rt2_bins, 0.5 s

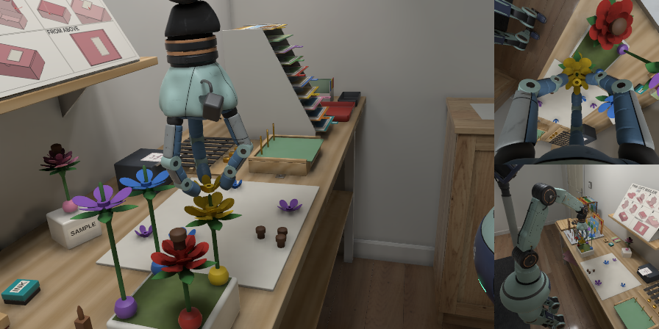R 430 199 1018, -1 -1 -100, 99 11 -1, 29, tips 0 -23 146, 21 12 146, -18 11 146. Base. Camera 191 677 1236, 34 -87 -36, -94 -33 -7

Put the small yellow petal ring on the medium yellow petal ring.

0 128 128 119 128 128 128 205 128 128 128 128 128 128 128 128 128 128 128 128
